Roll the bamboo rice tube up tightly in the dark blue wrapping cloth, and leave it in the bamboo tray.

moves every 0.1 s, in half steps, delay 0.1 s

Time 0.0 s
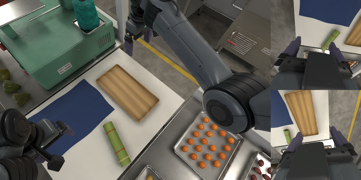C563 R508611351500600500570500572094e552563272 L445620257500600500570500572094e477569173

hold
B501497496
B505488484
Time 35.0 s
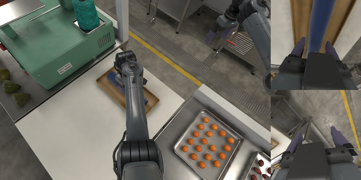C563 R611634388500600500594500535094e617586298 L496663332500600500570500572068e506590245

L526418457
L528434457
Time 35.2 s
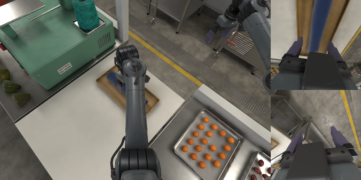C563 R611634388500600500594500535094e617586298 L499654329500600501569500572089e505592241

L521454468
L512476484
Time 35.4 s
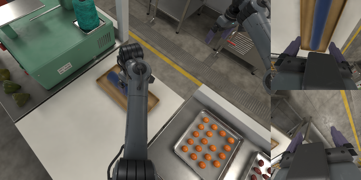C563 R611634388500600500594500535094e617586298 L501647324500600500569500572094e503593235

hold
hold
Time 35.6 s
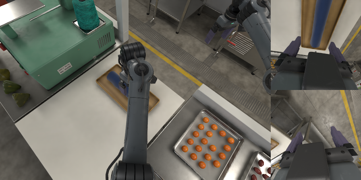C563 R611634388500600500594500535094e617586298 L502645323500600500569500572094e502594233

hold
hold
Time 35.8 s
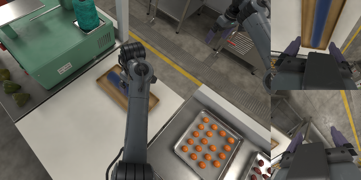C563 R611634388500600500594500535094e617586298 L502645323500600500569500572094e502594234

hold
hold
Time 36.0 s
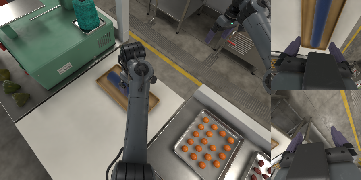C563 R611634388500600500594500535094e617586298 L502645323500600500569500572094e502594234

hold
hold
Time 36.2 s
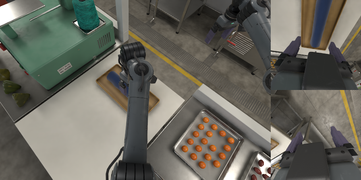C563 R611634388500600500594500535094e617586298 L502645323500600500570500572094e502594234

hold
hold
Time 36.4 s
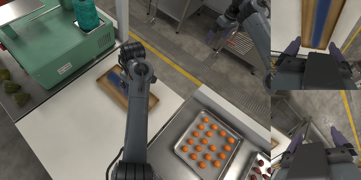C563 R611634388500600500594500535094e617586298 L502645323500600500570500572094e502594234

done
